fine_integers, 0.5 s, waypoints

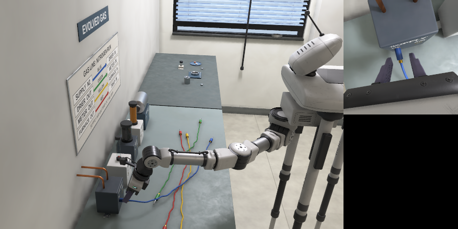R 915 383 929, 44 -4 -90, -6 -100 1, 40. Base. Camera 688 1364 1812, 5 -89 -46, -100 -7 2
91482,38326,92941,30347,-882,7127,4023,0,0,0

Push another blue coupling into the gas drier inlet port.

80098,25643,94860,28402,-7581,6735,4023,-2,3,1
